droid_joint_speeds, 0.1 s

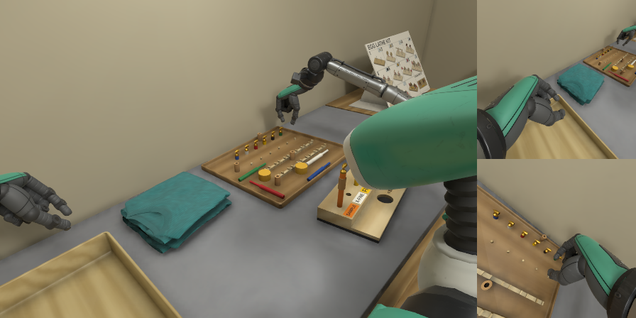R joints 125 48 -83 56 86 -71 3, 743 -387 93, -1 0 -100, 100 8 -1, 13, tips 15 27 125, 15 67 125, 6 43 74, -10 40 66, -21 39 60. L joints 125 63 -71 64 121 -88 2, 615 343 191, -19 -54 -82, -94 35 -1, 11, tips 15 -28 125, 15 -65 125, 6 -44 74, -10 -40 66, -22 -39 60. Torso joints 73. Base. Camera 121 386 489, 66 -57 -48, -68 -73 -7

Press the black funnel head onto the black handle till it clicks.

[-0.07, -0.84, 0.05, -1.32, -0.04, 0.15, -0.34, 0.86, 0.000, 0.000, 0.000, 0.000, 0.000, 0.000, 0.000, 0.000, 0.000, 0.000, 0.000, 0.000, 0.000, 0.000, 0.000, 0.00, 0.00, 0.00, 0.00, 0.00, 0.00, 0.00, 0.89, 0.000, 0.000, 0.000, 0.000, 0.000, 0.000, 0.000, 0.000, 0.000, 0.000, 0.000, 0.000, 0.000, 0.000, 0.000, 0.000, 0.000, 0.000, 0.00]
